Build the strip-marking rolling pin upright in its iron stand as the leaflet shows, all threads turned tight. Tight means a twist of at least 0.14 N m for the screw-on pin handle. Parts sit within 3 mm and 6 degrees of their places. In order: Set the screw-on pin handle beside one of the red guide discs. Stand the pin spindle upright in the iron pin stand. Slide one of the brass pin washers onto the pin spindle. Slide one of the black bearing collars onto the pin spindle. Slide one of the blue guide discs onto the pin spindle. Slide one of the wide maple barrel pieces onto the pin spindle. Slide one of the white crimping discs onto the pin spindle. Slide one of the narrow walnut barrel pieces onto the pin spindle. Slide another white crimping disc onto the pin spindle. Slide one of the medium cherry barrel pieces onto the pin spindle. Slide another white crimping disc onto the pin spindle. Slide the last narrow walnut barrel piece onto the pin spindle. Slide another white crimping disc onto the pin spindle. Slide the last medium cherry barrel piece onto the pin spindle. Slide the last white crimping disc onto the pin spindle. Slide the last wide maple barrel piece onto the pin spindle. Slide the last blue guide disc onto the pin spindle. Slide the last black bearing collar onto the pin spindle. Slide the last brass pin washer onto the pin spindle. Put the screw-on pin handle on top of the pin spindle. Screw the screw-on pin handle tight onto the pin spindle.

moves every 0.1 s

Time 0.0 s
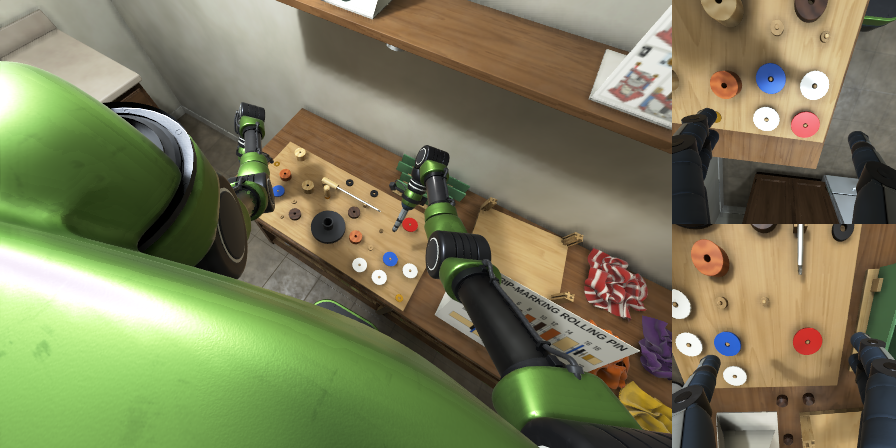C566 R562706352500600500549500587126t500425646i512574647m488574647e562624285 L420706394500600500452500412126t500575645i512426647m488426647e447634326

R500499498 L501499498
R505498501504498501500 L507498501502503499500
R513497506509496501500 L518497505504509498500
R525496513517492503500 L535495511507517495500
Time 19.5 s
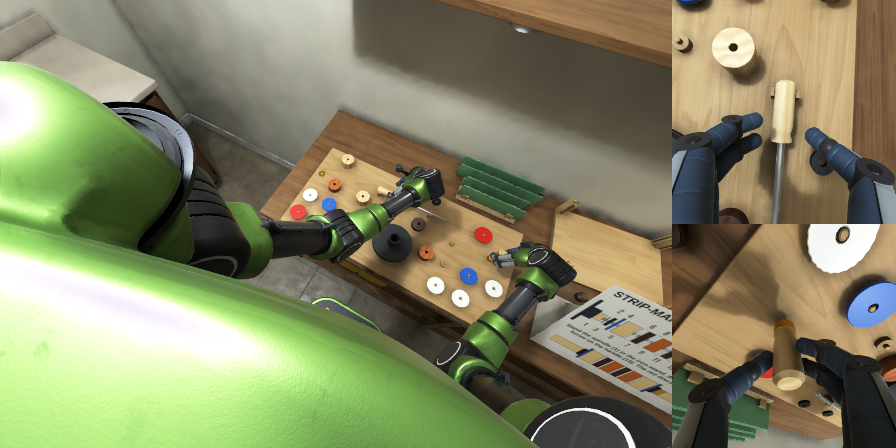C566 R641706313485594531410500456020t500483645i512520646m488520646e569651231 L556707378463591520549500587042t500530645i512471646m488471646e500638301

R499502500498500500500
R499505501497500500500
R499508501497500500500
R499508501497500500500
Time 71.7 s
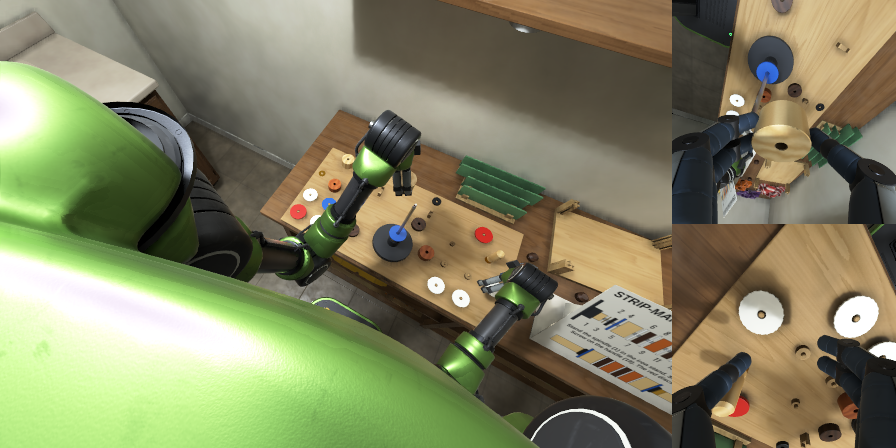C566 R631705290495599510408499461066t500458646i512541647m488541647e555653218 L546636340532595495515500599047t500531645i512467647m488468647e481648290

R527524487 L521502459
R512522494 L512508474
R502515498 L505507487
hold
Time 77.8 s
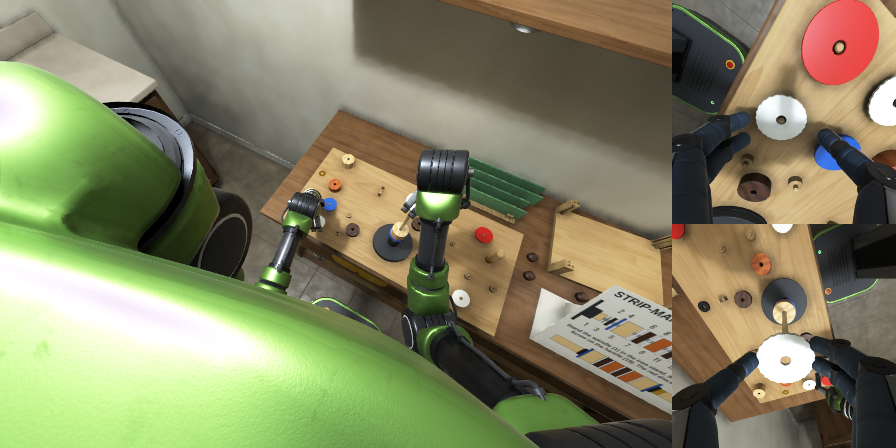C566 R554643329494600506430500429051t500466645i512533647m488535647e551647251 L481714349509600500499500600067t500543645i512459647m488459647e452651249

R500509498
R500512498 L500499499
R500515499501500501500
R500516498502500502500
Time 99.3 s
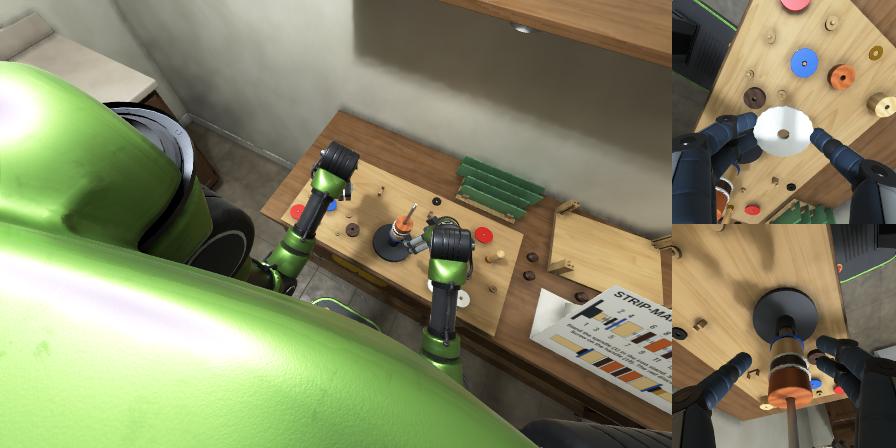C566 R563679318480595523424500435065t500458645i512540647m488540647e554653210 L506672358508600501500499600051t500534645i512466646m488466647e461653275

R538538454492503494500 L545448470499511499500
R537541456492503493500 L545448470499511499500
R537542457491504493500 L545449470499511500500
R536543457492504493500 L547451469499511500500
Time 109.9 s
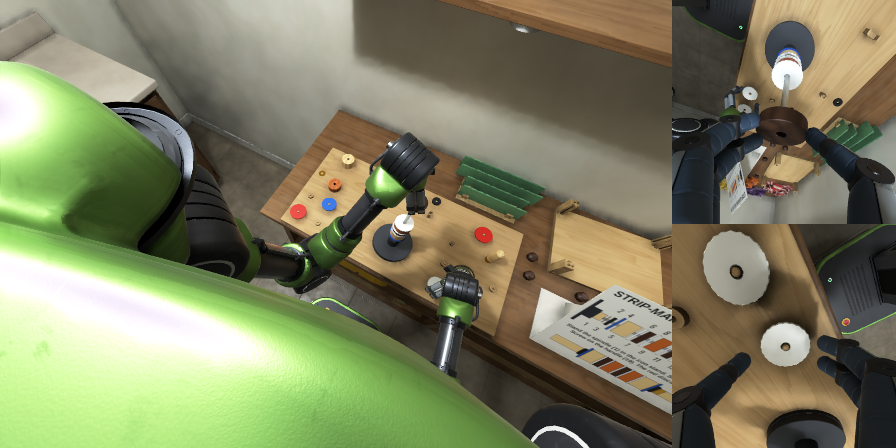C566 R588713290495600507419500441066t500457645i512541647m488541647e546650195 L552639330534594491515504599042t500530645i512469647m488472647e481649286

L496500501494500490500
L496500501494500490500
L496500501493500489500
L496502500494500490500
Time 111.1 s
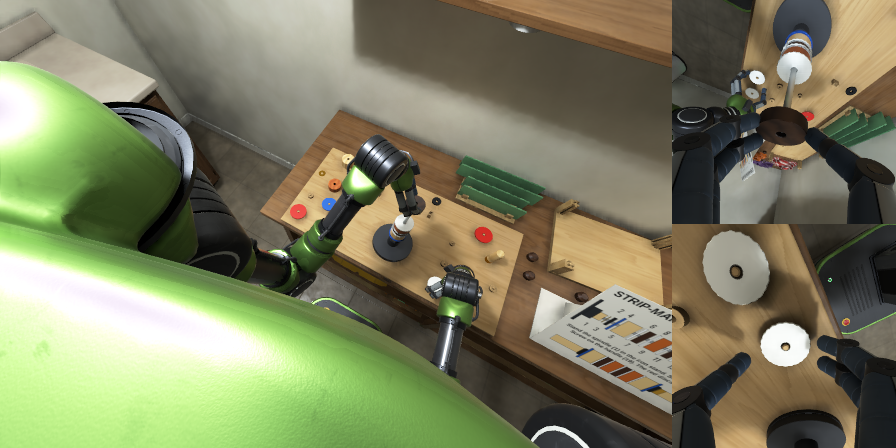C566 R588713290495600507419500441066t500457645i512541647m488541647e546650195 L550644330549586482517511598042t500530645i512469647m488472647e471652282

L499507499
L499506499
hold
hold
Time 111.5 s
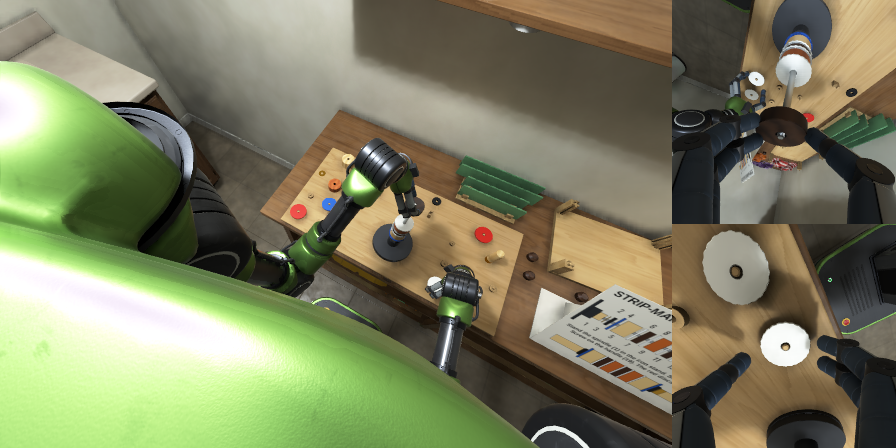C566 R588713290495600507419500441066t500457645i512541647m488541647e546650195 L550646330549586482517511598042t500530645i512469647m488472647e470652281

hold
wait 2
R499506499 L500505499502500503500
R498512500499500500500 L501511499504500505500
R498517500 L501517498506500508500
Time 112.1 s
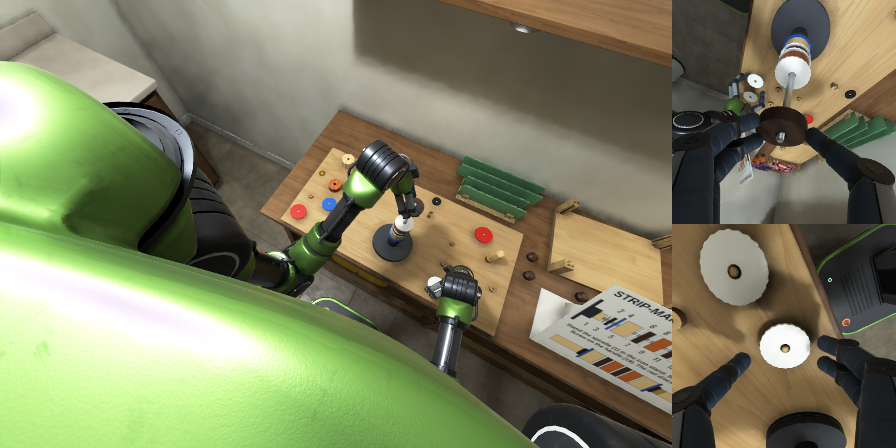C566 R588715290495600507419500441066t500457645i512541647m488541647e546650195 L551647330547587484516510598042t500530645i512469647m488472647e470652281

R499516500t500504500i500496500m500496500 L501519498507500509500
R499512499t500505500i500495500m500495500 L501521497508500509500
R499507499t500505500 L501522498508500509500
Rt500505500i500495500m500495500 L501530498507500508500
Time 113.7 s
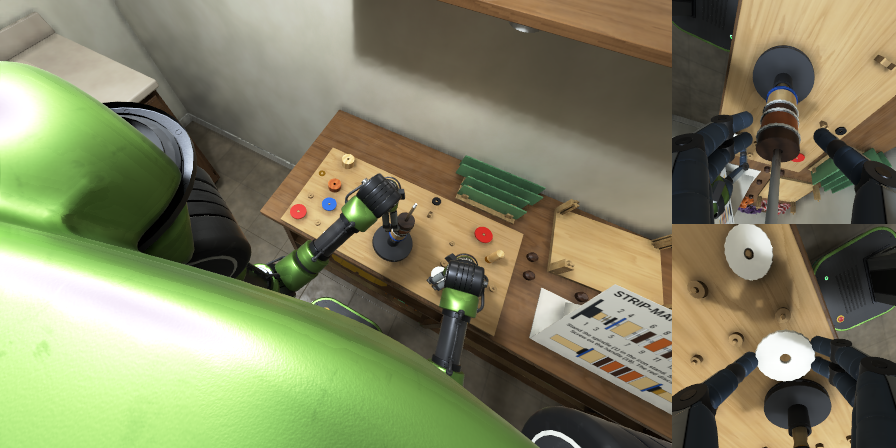C566 R585699294495600506422500438051t500466645i512534647m488534647e549651198 L543670332532595494515501599061t500539645i512461647m488461647e458653271

R479432522500493500500 L453519539501489500500m500501500
R480432521500493500500 L459524546500486500500
R480432522500493500500 L463527549500485500500m500502500
R480432522500493501500 L464529550500484501500
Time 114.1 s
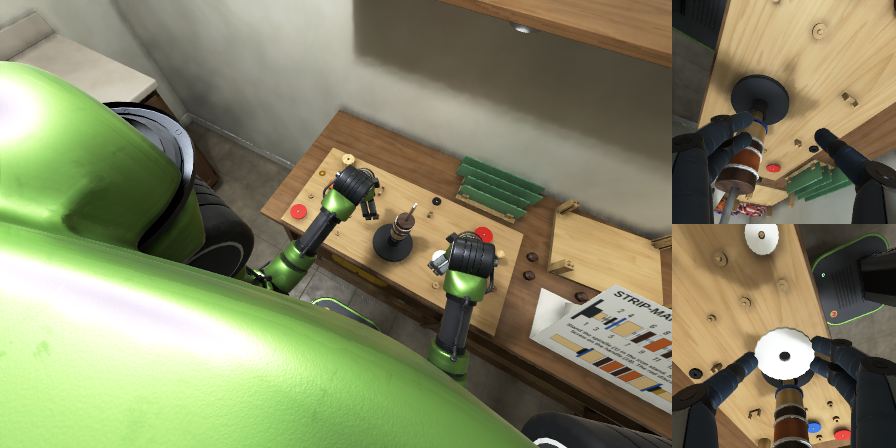C566 R578675302495600506427501431050t500466645i512534647m488532647e553653209 L527677347533594499501501600062t500540645i512461647m488460647e456653268

R479433523500493501500 L464530551501484501500
R479433523500493501500 L464529551501484501500
R477435525499493500500 L464529551501484500500
R472440530500493500500 L464529550501484500500
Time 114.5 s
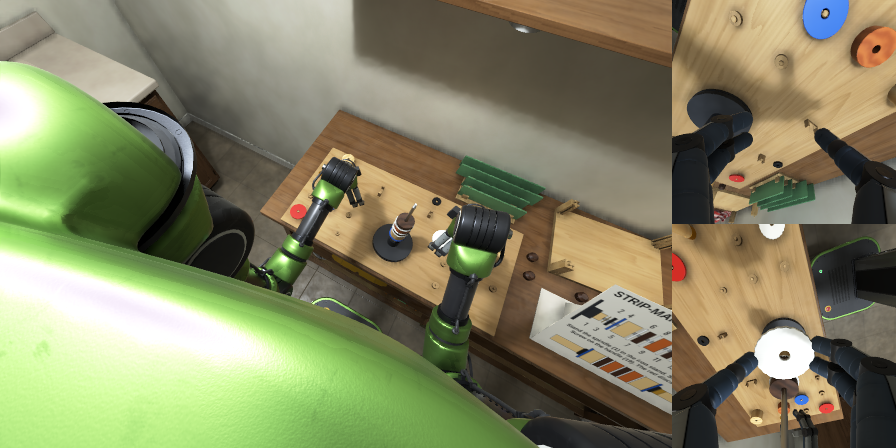C566 R571653309494600506433500426050t500466645i512534647m488532647e556653228 L515687363532595505483501599062t500540645i512461647m488461647e458653271

R467449536500494500500 L465529550501484500500
R461465543 L465529550501485500500
R459481546 L466529550501485500500
R465497538 L468531545501486501500
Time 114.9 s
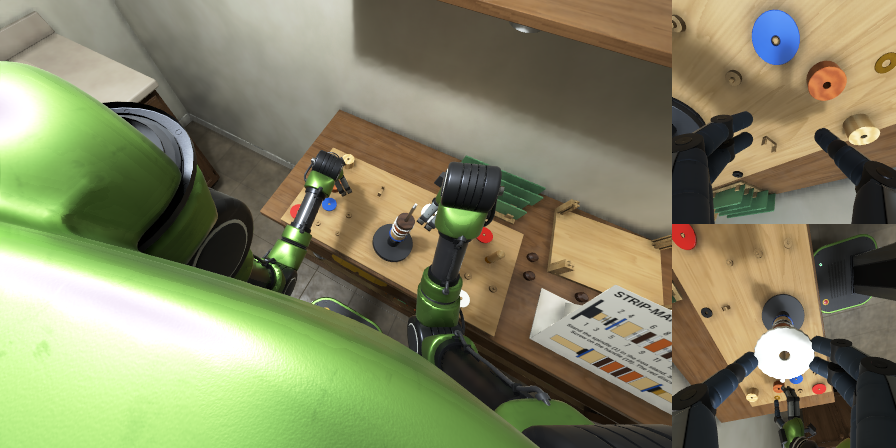C566 R559640322494600505437500422050t500466645i512534647m488532647e554648248 L503697380531594510467501594062t500540645i512461647m488461647e461653277

R476507526 L473532538501488501500
R487509513 L482532524500492501500
L491529512
L497520503
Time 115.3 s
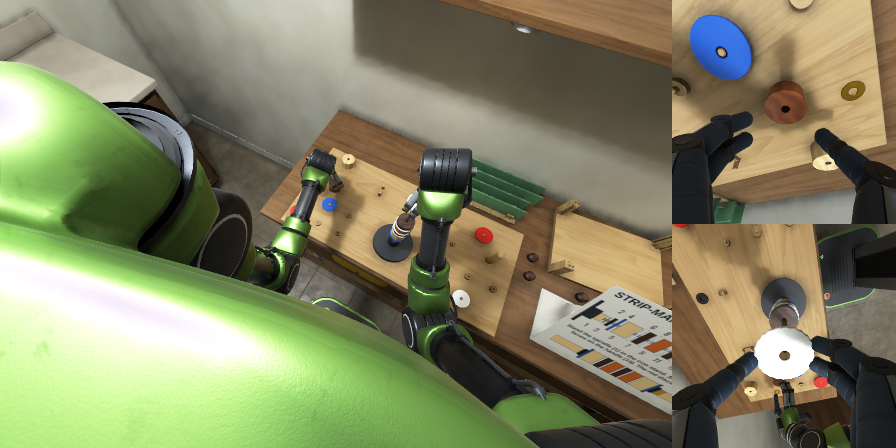C566 R553642329494600505437500422050t500466645i512534647m488532647e551647251 L496707390530595513457501590062t500540645i512461647m488461647e462652283

L500510500501499500500
hold
hold
hold
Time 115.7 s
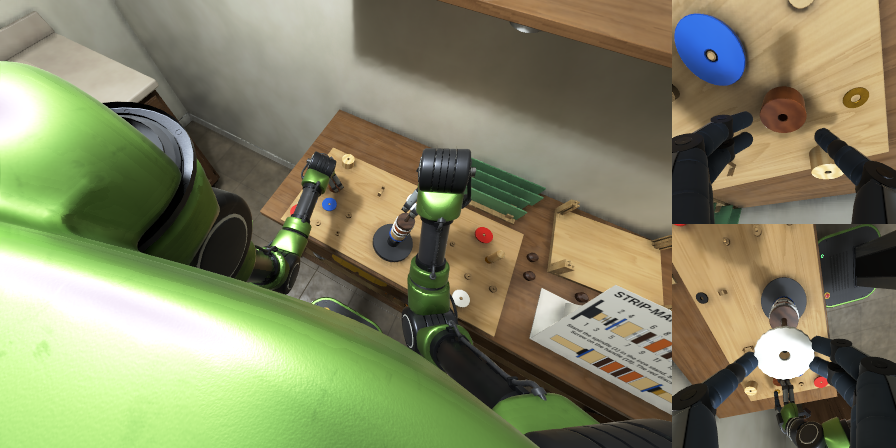C566 R553642329494600505437500422050t500466645i512534647m488532647e551647251 L496710390529595514456500590062t500540645i512461647m488461647e462652284

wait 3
R501500498 L501499498
hold
hold
R500499498
hold
hold
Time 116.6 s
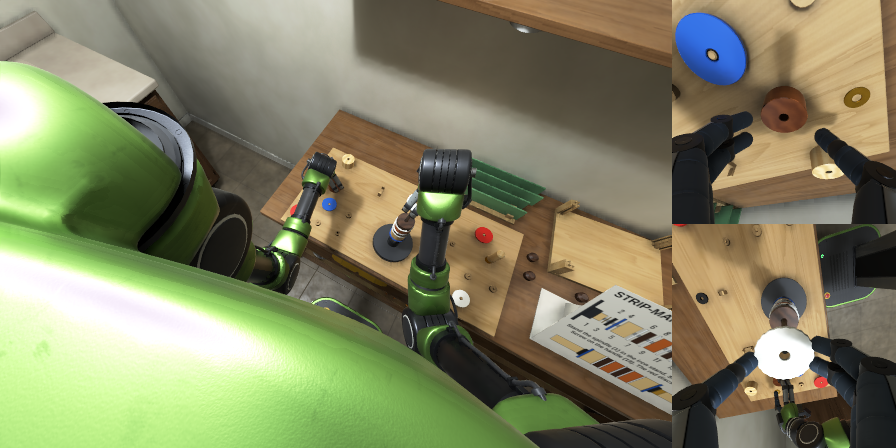C566 R553642329494600505437500422050t500466645i512534647m488532647e551647251 L496710390529595514456500590062t500540645i512461647m488461647e462652284

R499502499 L500507499
R499504499500500501500 L500515499
R499507499 L500521499
R499508499 L500521500t500496500i500504500m500504500
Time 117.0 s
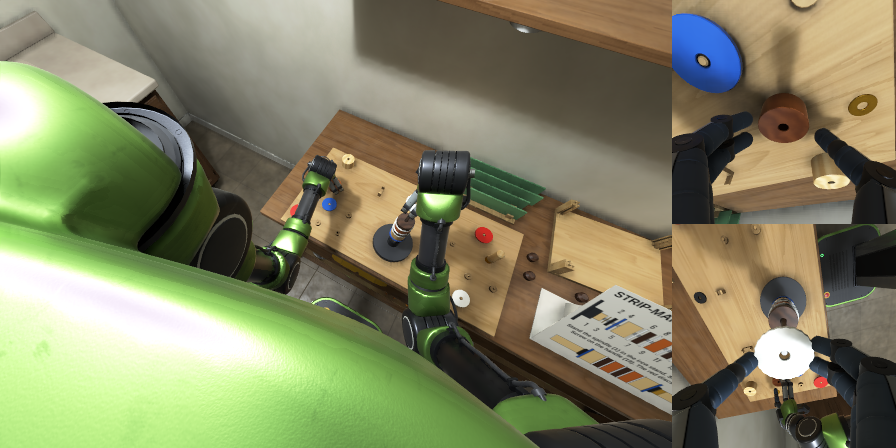C566 R553644329493600505437500422050t500466645i512534647m488532647e552647251 L496715390529595514456500590062t500540645i512461647m488461647e462652284

R500511499 L500515499t500495500i500505500m500505500
R500513498 L500509499t500495500i500505500m500505500
R500516498502500501500 Lt500495500i500505500m500505500
R501517498503500503500 Lt500495500i500505500m500505500
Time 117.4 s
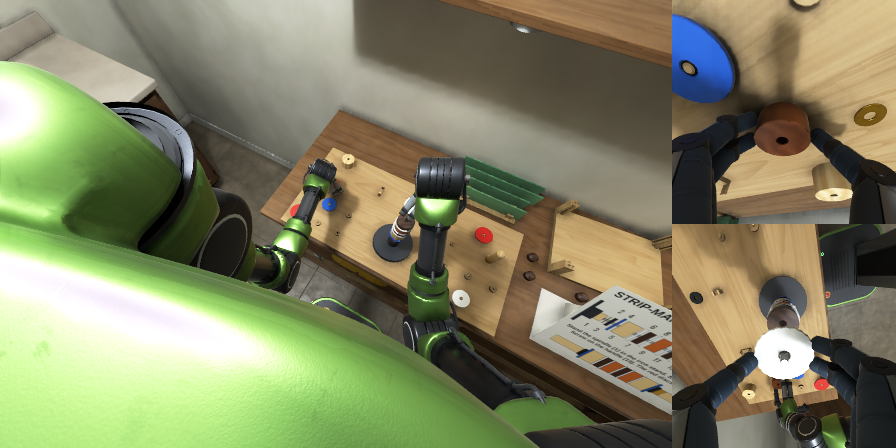C566 R552648329492600506437500422050t500466645i512534647m488532647e552648248 L496718390529595514456500590050t500534645i512467647m488467647e463652285

R501518498505500506500 Lt500495500i500505500m500505500
R502518497507500508500 Lt500499500i500501500m500501500
R501518497508500509500 Lt500496499i500503499m500503499
R502519497508500509500 L501497499t500493499i500505499m500506499
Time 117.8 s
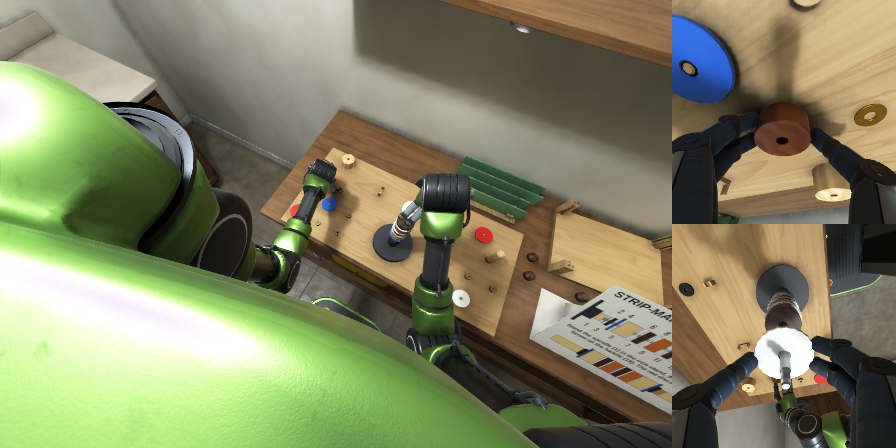C566 R553654329484598513437500422050t500466645i512534647m488532647e554651240 L496718390529595514456500590048t500533645i512468647m488468647e462652285

R501523497508500509500 L501486499t500491498i500507498m500507498
R501527497508500509500 L502472497500501501500
R501531497 L509457489500504501500t500491498i500508499m500508499
R500531498t500506499i500493499m500496499 L517448479500507500500i500507499
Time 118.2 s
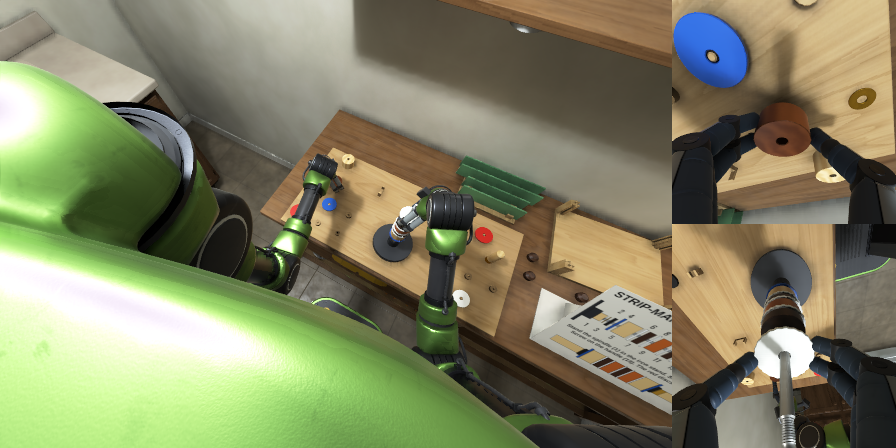C566 R553663329475595520437500422050t500466645i512534647m488532647e555653230 L498709389529595514458500591047t500532645i512468646m488468647e462652283

R500523498t500502500i500498500m500499500 L525444470500510500500m500508499
R500513499t500499500i500501500m500501500 L529444466500512500500
Rt500498500i500502500m500502500 L532444464500513500500
R502502498t500497500i500503500m500503500 L532444463500513500500
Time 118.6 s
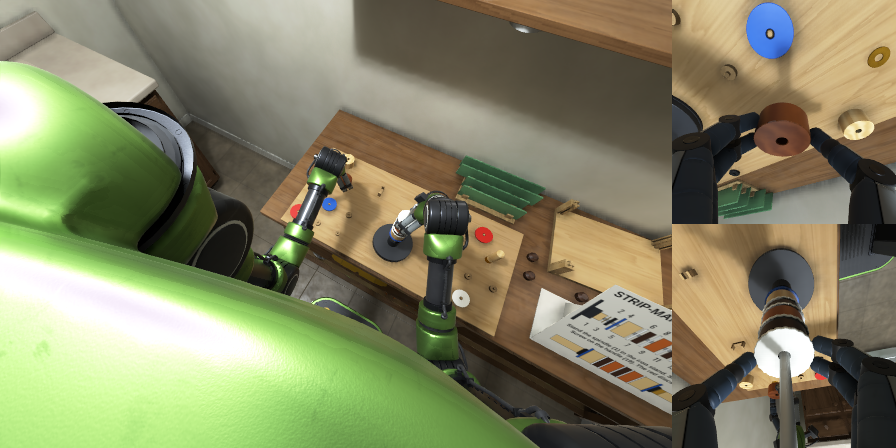C566 R553668329475595520437500422054t500464645i512536647m488534647e555653227 L507691379530595510470499595047t500532645i512468647m488468647e461653279

R510500491t500496500i500504500m500504500 L533444462500513499500
R520499481t500494500i500506500m500507500 L532444462499513499500
R534501469500501500500i500504500 L532445462499513500500
R543506461499502499500 L533445462499513500500
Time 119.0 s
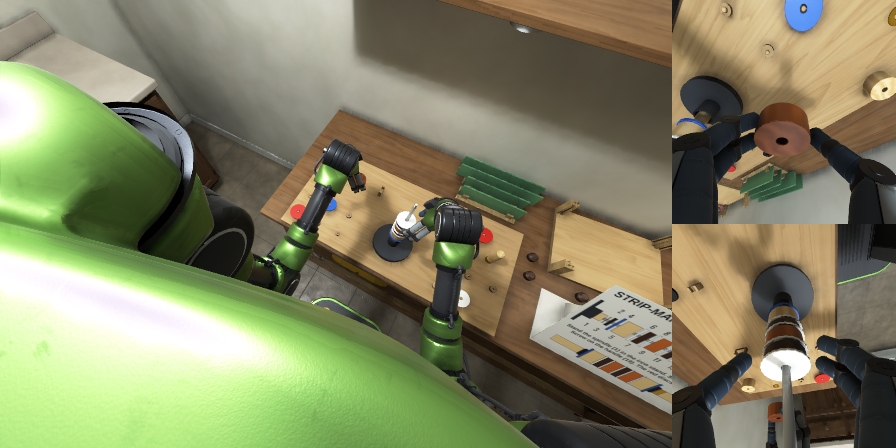C566 R560668323475595520437500423065t500458645i512541647m488540647e555653222 L518673367532595506483500599047t500532645i512468647m488468647e462653277

R547517456497505498500 L533445462500513500500
R546526455496507496500 L533444463500513500500
R544534456495509496500 L532444463500513500500
R543537456494510495500 L532445463499513500500
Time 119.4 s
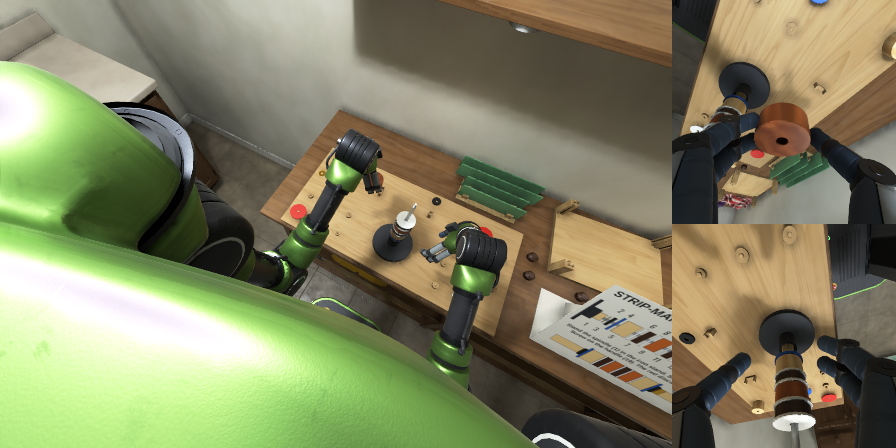C566 R575676310479596518431499428066t500458645i512541647m488541647e553653211 L529656355532595502498499600047t500532645i512468647m488468647e466653281

R542538456494510495500 L532446462499512499500
R542538456494510495500 L533447462499512499500
R542539456494510495500 L536451459499511500500
R542539456494510495500 L538458456499510500500
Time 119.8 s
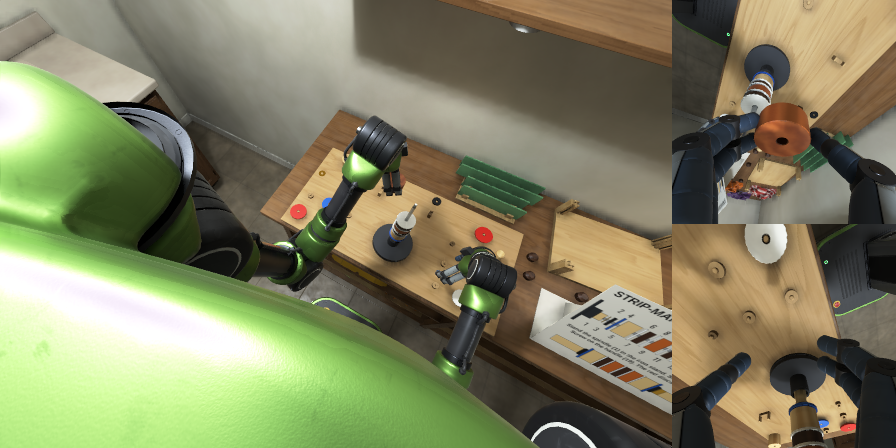C566 R590689296486598514423498436066t500458645i512541647m488541647e547652202 L540639343532595497511500599047t500532645i512468647m488468647e476650288

R542539456495510494500 L539472454499507500500
R541539457495510494500 L536488457
R537539461495510495500 L526505468
R532539466495508495500 L515516481
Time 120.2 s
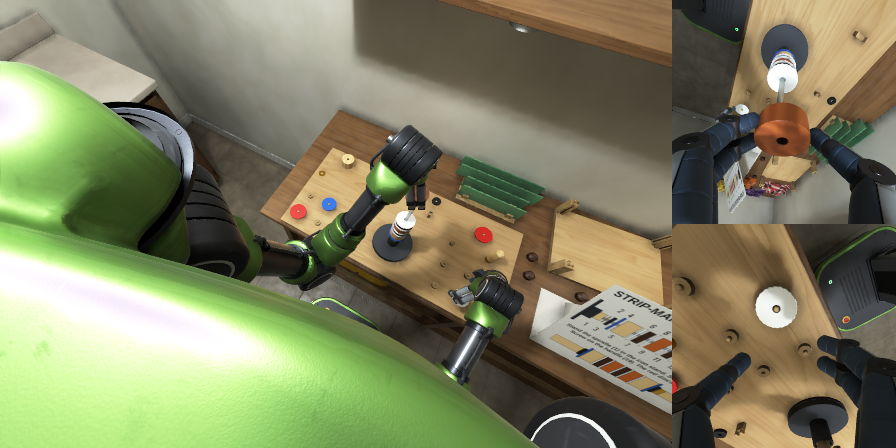C566 R602701284492599510417499444066t500458645i512541647m488541647e541650199 L550635331531595495515500599047t500532645i512468647m488468647e484648287

R521537477 L505515492
R511533488498503498500
R504523495 L499503499
hold
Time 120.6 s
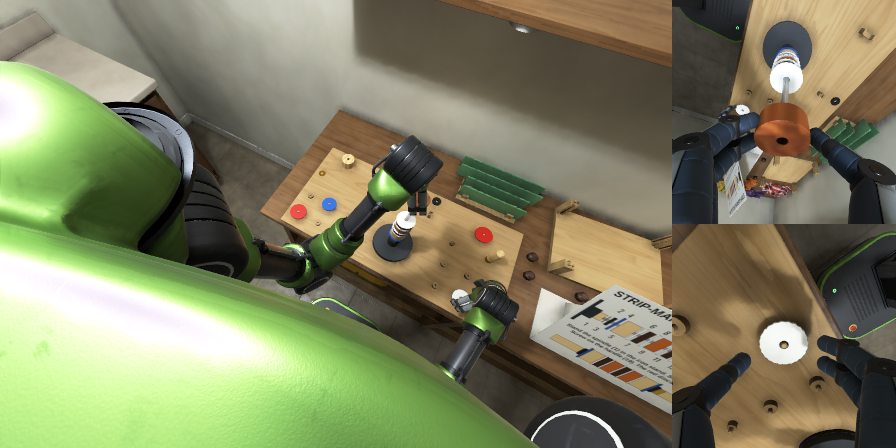C566 R608712278495600507414499448066t500458645i512541647m488541647e539650200 L552639329532595495515500599047t500532645i512468647m488468647e482649285

R500504499 L499500499
hold
hold
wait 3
R498499501 L498500500
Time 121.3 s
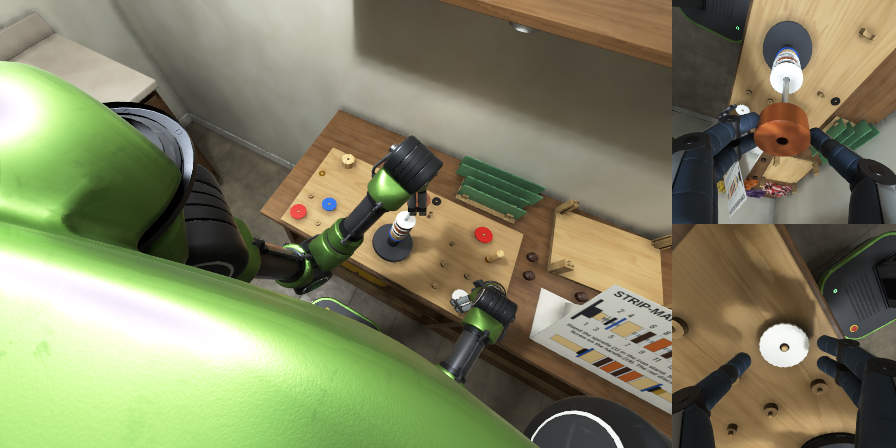C566 R608713278495600507414499448066t500458645i512541647m488541647e539650200 L552639329532595495515500599047t500532645i512468647m488468647e482649285

hold
L498500500
hold
hold
R499506500 L498502499
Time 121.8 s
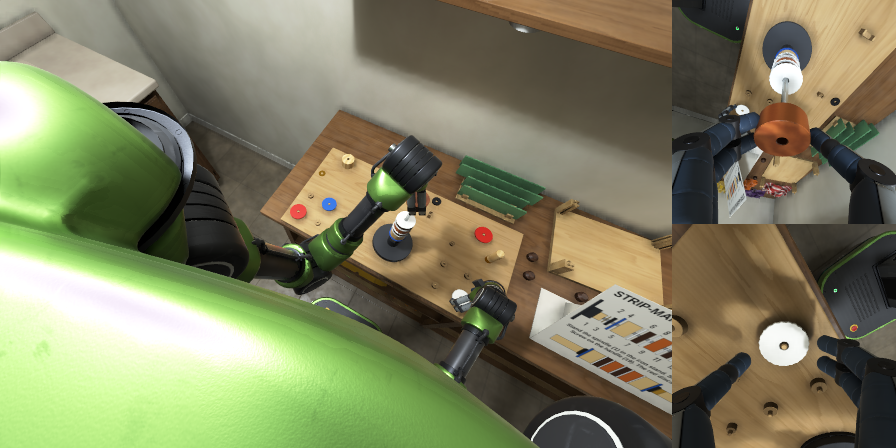C566 R608713279495600507414499448066t500458645i512541647m488541647e539650200 L552639330532595495515500599047t500532645i512468647m488468647e481649285

R500512500500500499500 L498505499501500499500
R500516499 L498507499
R499516499t500504500i500496500m500496500 L499508500
R499512499t500505500i500495500m500495500 L499510500
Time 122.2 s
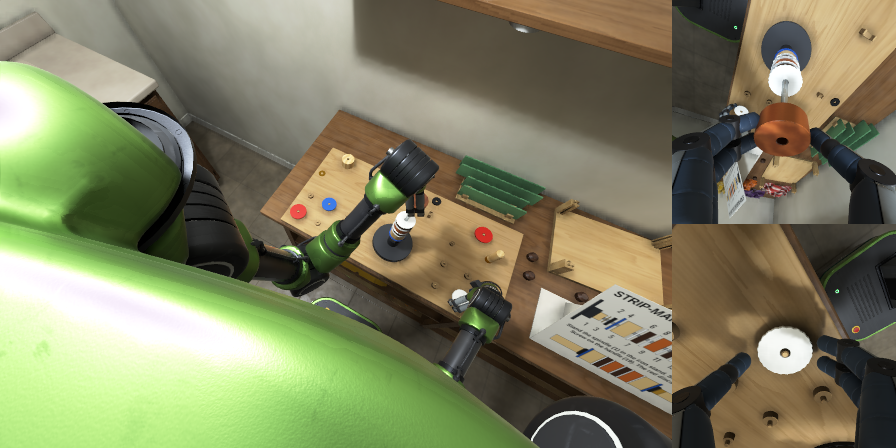C566 R608717279496600507414500448065t500458645i512541647m488541647e540651200 L552641330532594496515499599047t500532645i512468647m488468647e479650284

Rt500505500i500495500m500495500 L499515500
R499503500t500505500i500495500m500495500 L499521499
Rt500505500i500495500m500495500 L499528499
Rt500505500i500495500m500495500 L499538499
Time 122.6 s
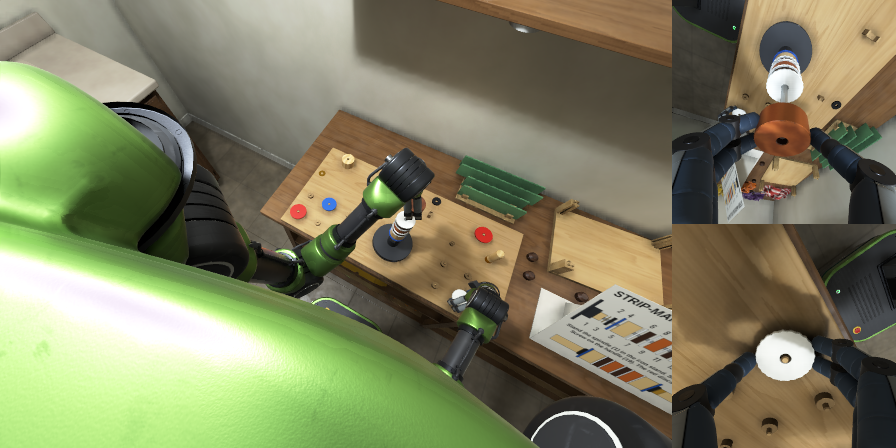C566 R608719279496600507414500448055t500463645i512536647m488535647e540651200 L552646330532594496515499599047t500532645i512468647m488468647e475651281

Rt500499500i500495500m500500499 L499546499
Rt500503500i500498500m500498500 L499546499
R500498500t500507499i500496499m500495499 L499540499t500493499i500505499m500506499
R499487500t500510498i500494499m500493499 L499526500t500498500i500502500m500502500
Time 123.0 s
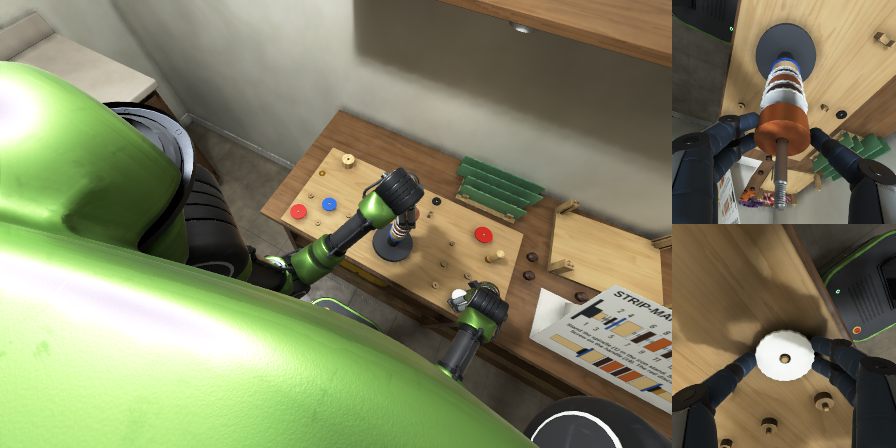C566 R608719279496600507414500448053t500464645i512534647m488535647e540651201 L552662330532595495515500599047t500532645i512468647m488468647e467653277

R498473501501499500500m500493499 L499514500t500501500i500499500m500499500
R490457507501498500500t500509499i500493499m500492499 L499505499500500500500t500502500i500498500m500498500
R482446515500496500500i500492499 L497501499t500503500i500497500m500497500
R474440523500494500500 L487498501t500504500i500496500m500496500
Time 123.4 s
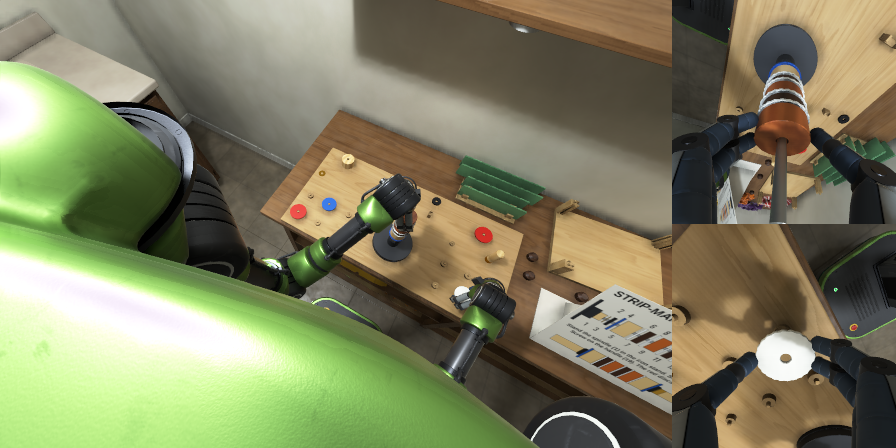C566 R605708281496600508415500447052t500465645i512534647m488534647e540650199 L552665330532595495515500599051t500534645i512466647m488466647e465653276

R471439527500492500500 L474498504t500506500i500495500m500495500
R468440529500492500500 L459502511
R467440529500492501500 L449508518
R467440529500492501500 L449519527500498500500t500501500
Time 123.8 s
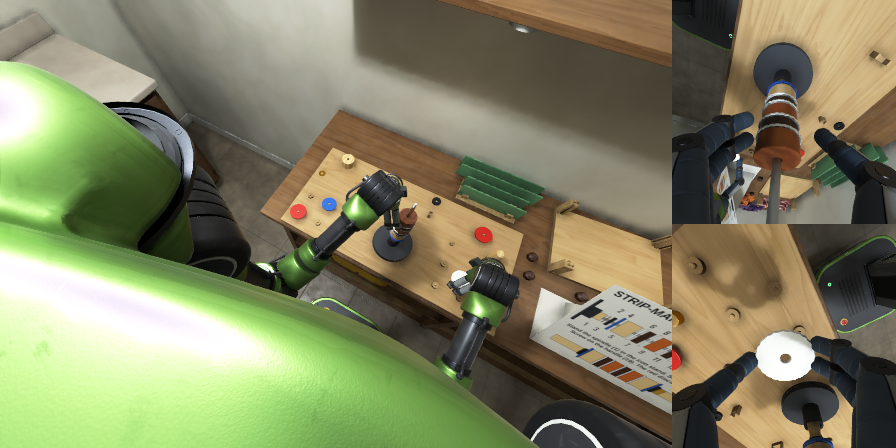C566 R596689290496600507420501440052t500465645i512534647m488534647e546651200 L541666333532594495515500599061t500540645i512462647m488462647e459653272

R467440529500491501500 L454530535
R467440530500491500500 L461537541500497500500
R467441530500492500500 L466540545501497500500
R468441530500492500500 L470537549501496500500
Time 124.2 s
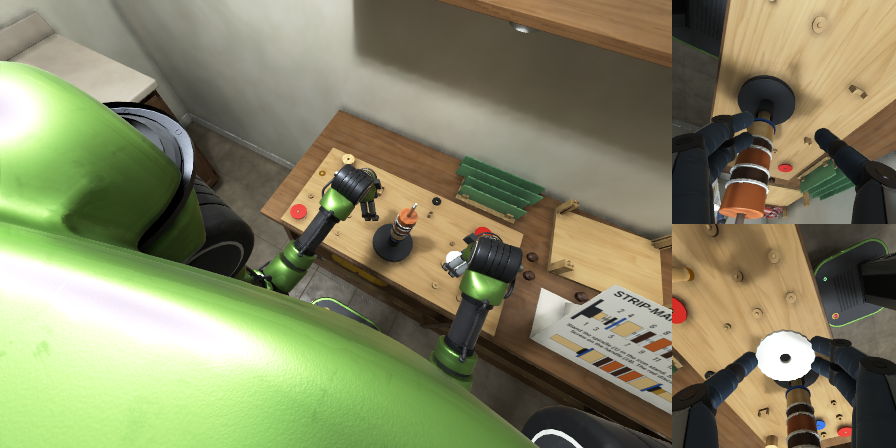C566 R585669300495600506426501432052t500465645i512534647m488534647e553653211 L528677345533594496513500599061t500540645i512462647m488461647e455653268

R467441530500492501500 L473534554501496500500
R466441530500492501500 L477528558501496500500
R464443532500492501500 L481524562501496500500
R461450535500493501500 L485519564501496501500
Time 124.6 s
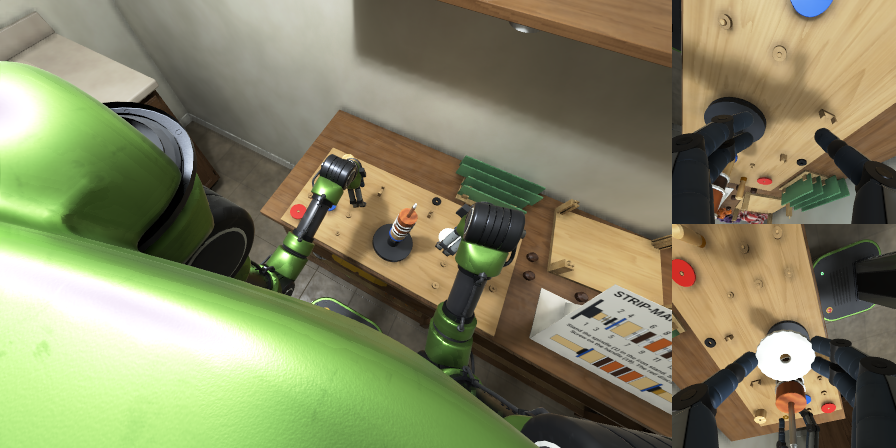C566 R574651310494600506433501426052t500465645i512534647m488534647e556653230 L520687363533594497509500600061t500540645i512462647m488461647e459653273

R457458539500494501500 L488516566501496501500
R453471542 L489514566
R452484543500498500500 L490513566501497500500
R461498534500499500500 L490512566500496500500
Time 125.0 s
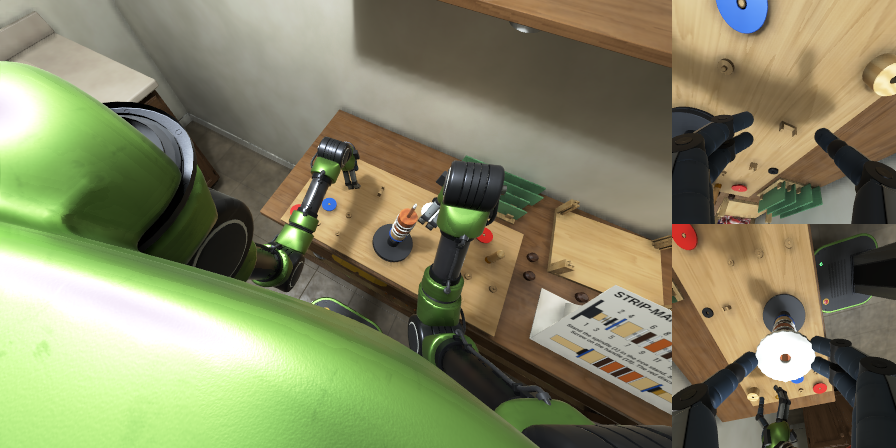C566 R560640322494600505437500423052t500465645i512534647m488534647e554648248 L516693385532595498505500600061t500540645i512462647m488461647e465652288

R473508523 L491511567501496500500
R486509511 L491511567501496500500
R494506504 L492512565501497500500
L492515560501497500500
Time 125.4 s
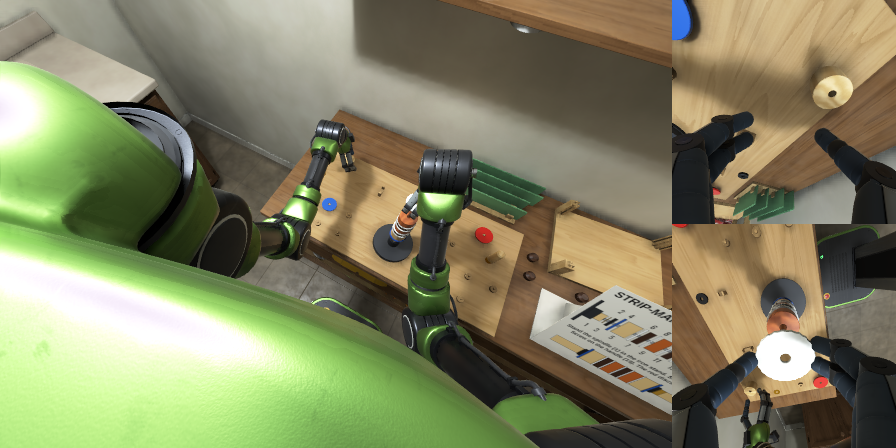C566 R553642329494600505437500422052t500465645i512534647m488534647e551647251 L513697407533594499501500600061t500540645i512462647m488461647e469646306

L493519552501497500500
L495524535
L497526518
L499519506
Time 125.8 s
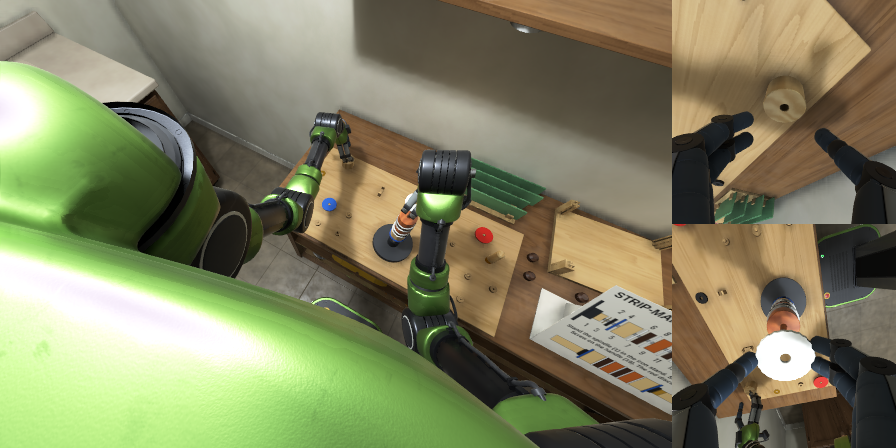C566 R552642329494600505437500422052t500465645i512534647m488534647e551647250 L510703420533594500499500600061t500540645i512462647m488461647e471639319

L500510500
hold
hold
hold
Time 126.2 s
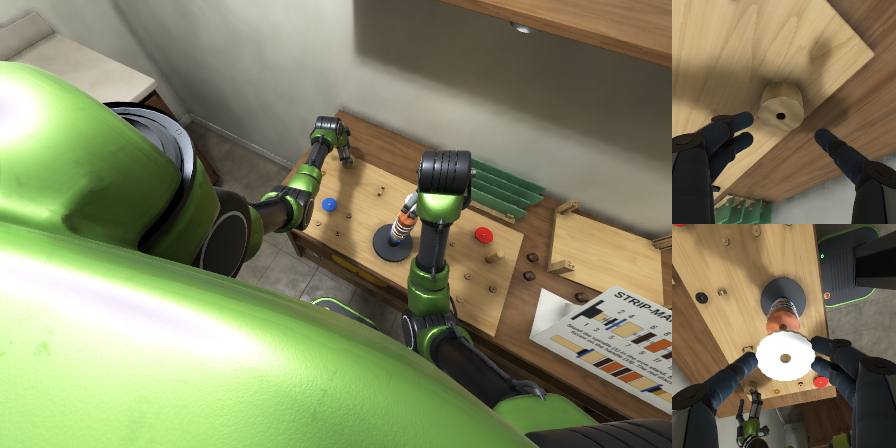C566 R553642329494600505437500422052t500465645i512534647m488534647e551647251 L510707421533594501499499600061t500540645i512462647m488461647e471638320

hold
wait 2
R501499498 L502498498
hold
hold
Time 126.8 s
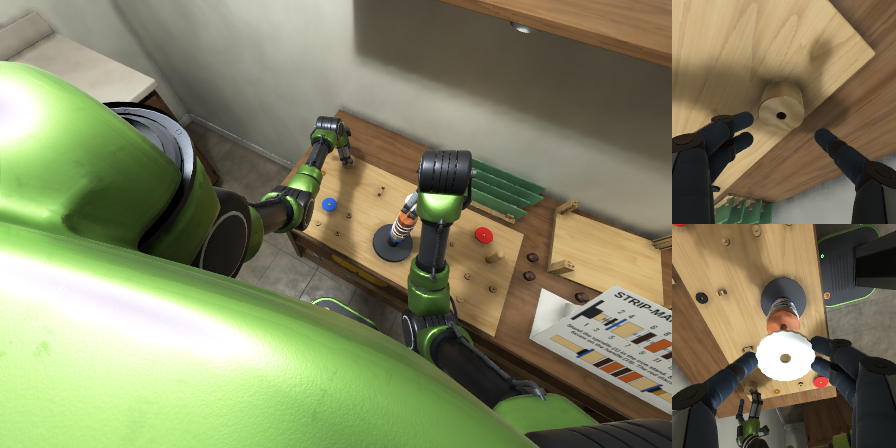C566 R553642329494600505437500422052t500465645i512534647m488534647e551647251 L511707421533594501499499600061t500540645i512462647m488461647e471638320

hold
hold
R502502498 L499508497500499501500
R502504499 L498518496
R502506499 L498526496
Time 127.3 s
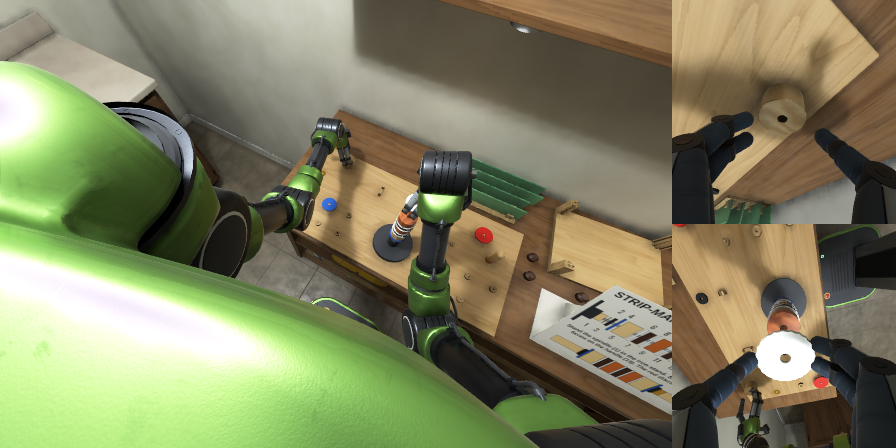C566 R553643328494600505437500422052t500465645i512534647m488534647e552647250 L510709420532595501498500600061t500540645i512462647m488461647e471638320

R501507499 L499526498t500496500i500504500m500504500
R501509498 L500519499t500495500i500505500m500505500
R501511498 L500510499500500500500t500495500i500505500m500505500
R501513498501500501500 Lt500495500i500505500m500505500
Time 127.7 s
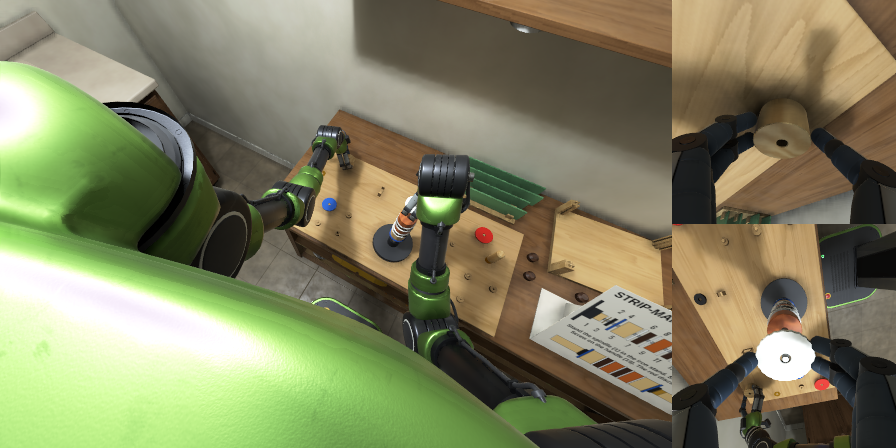C566 R553645329494600505437500422052t500465645i512534647m488534647e552648248 L510716420532595501498500600055t500536645i512465647m488465647e472637322

R500514498502500502500 Lt500495500i500505500m500505500
R501515498503500504500 Lt500495500i500505500m500506500
R501516498505500506500 Lt500499500i500501500m500501500
R502517498506500507500 Lt500496499i500503499m500503499
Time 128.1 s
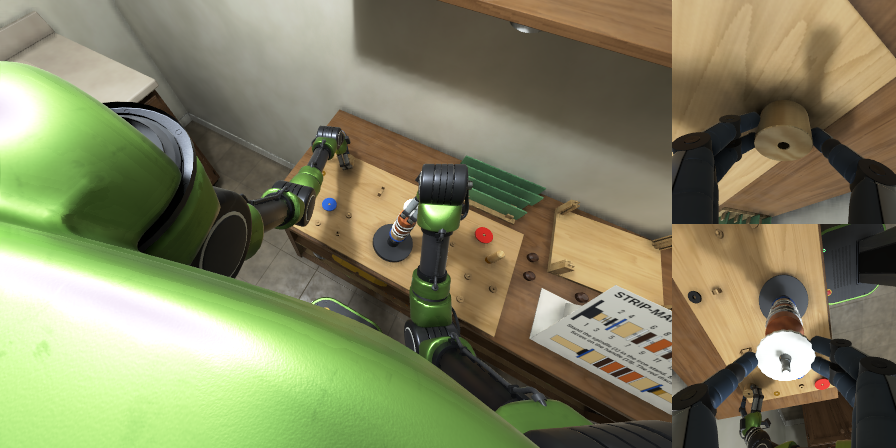C566 R553650329490599508437500422052t500465645i512534647m488534647e553650244 L510717420532595501498500600048t500533646i512468647m488468647e472637322

R502517497507500508500 L501497499t500492498i500505499m500505498
R502517497508500509500 L501486498t500490497i500507498m500507498
R501517497508500509500 L502472495t500491498
R501517497507500508500 L506458484500501500500i500508499m500508499
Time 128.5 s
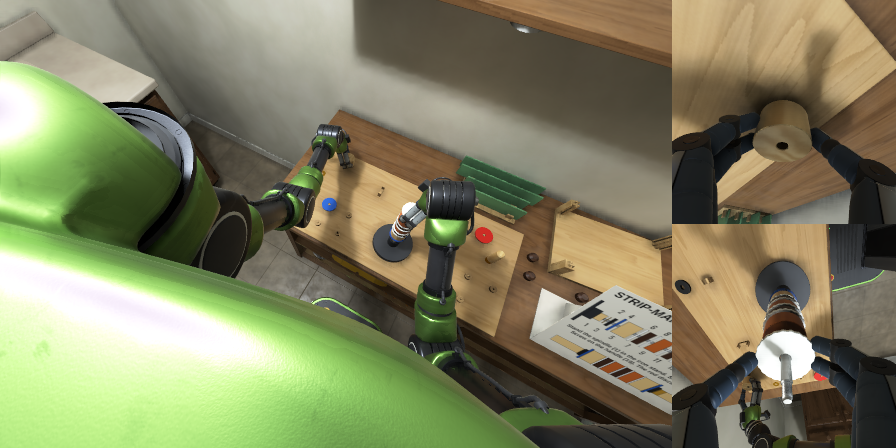C566 R554655328482597515437500422052t500465645i512534647m488534647e555652235 L510715420532595501498500600046t500532645i512468646m488468646e471638321

R501515497506500507500t500507498i500495499m500494499 L512450471
R501511498t500502500i500498500m500498500 L518448459500502500500
R501507498t500499500i500501500m500501500 L521448452500503500500
Rt500498500i500502500m500502500 L522449450499504500500
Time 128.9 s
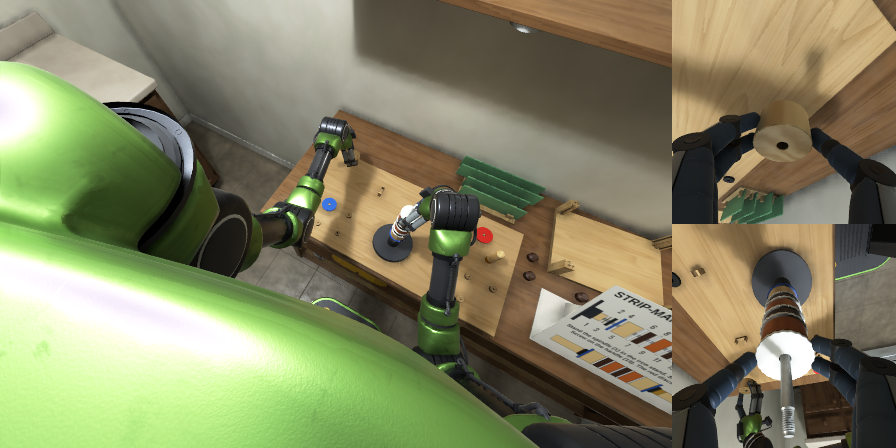C566 R554660329475595520437500422053t500464645i512535647m488535647e555653230 L515698410532595501500499600046t500532645i512469647m488468647e471644309

R502501498t500497500i500504500m500503500 L523450449499504500500
R509499492t500496500i500504500m500504500 L523450449499504500500
R518498484t500495500i500505500m500505500 L523450448
R533498474500502500500i500504500 L523450448499503500500
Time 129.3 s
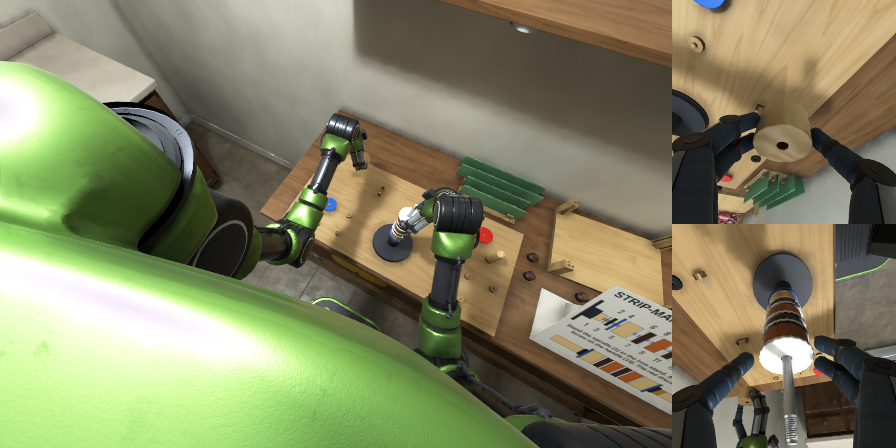C566 R556661327475595520437500422061t500460645i512539647m488539647e555653228 L523682394532595499504500600046t500532645i512469647m488468647e471648299

R544499468500504500500t500497500m500503500 L523450447499504500500
R554502468500508500500 L523450447499504500500
R559506471500512500500 L523450448500504500500
R562509475500516499500 L523451449499504500500
